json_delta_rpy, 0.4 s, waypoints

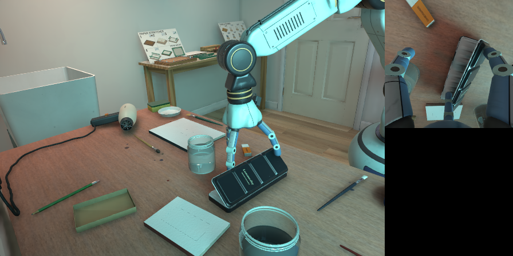R 474 -228 61, -8 6 -100, 29 96 3, 142, tips 0 -79 147, 69 41 147, -69 39 147. Base. Camera 964 163 409, -58 -71 -39, -76 65 -7

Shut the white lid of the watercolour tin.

{"arm": {"position": {"x": -6.6, "y": -11.9, "z": -23.1}, "rotation": {"roll": -7.6, "pitch": 7.3, "yaw": -3.1}, "thumb": {"thumb_x": 0.0, "thumb_y": 0.1, "thumb_z": 0.1}, "index": {"index_x": -0.2, "index_y": -2.0, "index_z": 0.1}, "middle": {"middle_x": 0.1, "middle_y": 1.2, "middle_z": -1.0}}, "base": {"forward": 0.3, "left": -0.1, "turn_left": 0.0}}
